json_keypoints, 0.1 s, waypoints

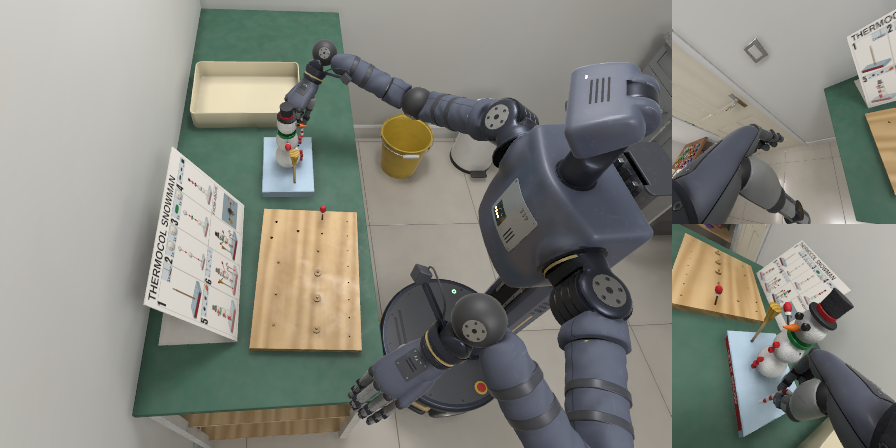R 542 -522 125, 2 4 -100, 73 69 4, 0, tips 16 39 124, 16 56 125, 6 45 63, -10 43 56, -22 42 51. L 463 315 349, 0 0 -100, -92 -38 0, 96, tips 15 12 123, 21 -106 124, 4 -106 125, -13 -107 122, -28 -104 102. Base. Camera 619 469 1090, -12 -53 -84, -99 11 7
{"right": {"points": [538.9, -526.9, 245.1, 534.3, -528.7, 124.7, 548.8, -515.0, 125.6], "thumb": [15.5, 39.0, 124.1], "index": [16.1, 56.4, 125.1], "middle": [6.1, 44.9, 63.1], "ring": [-10.5, 43.3, 55.6], "little": [-21.9, 41.8, 50.8]}, "left": {"points": [463.1, 315.8, 469.0, 409.2, 293.3, 349.2, 516.5, 337.5, 348.9], "thumb": [15.1, 12.0, 123.1], "index": [21.1, -105.7, 124.2], "middle": [4.0, -106.2, 125.3], "ring": [-12.5, -106.9, 121.5], "little": [-28.1, -104.4, 102.2]}, "base": [0.0, 0.0, 0.000]}

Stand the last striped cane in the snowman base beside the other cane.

{"right": {"points": [547.7, -525.3, 238.7, 544.0, -528.0, 118.4, 558.7, -514.5, 119.3], "thumb": [17.1, 52.3, 119.7], "index": [18.8, 43.3, 120.6], "middle": [6.0, 44.9, 63.1], "ring": [-10.7, 43.6, 55.4], "little": [-21.3, 40.8, 52.5]}, "left": {"points": [461.9, 316.0, 469.4, 408.1, 293.5, 349.6, 515.4, 337.6, 349.3]}, "base": [-0.3, -0.1, 0.000]}
